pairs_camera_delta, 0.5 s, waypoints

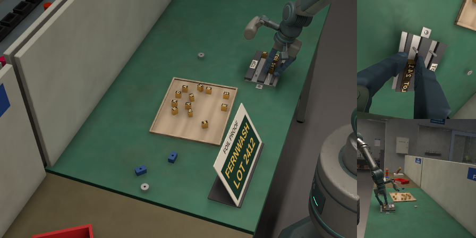R 314 -175 1857, -24 62 75, -90 -43 7, 21. Base. Camera 1225, -3 -71 -70

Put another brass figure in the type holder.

position x=+0 y=-7 z=-7 rotation rx=-0.3 ry=-0.6 rz=-0.1 grip=+1 | base forward=+0 left=+0 turn_left=+0.0
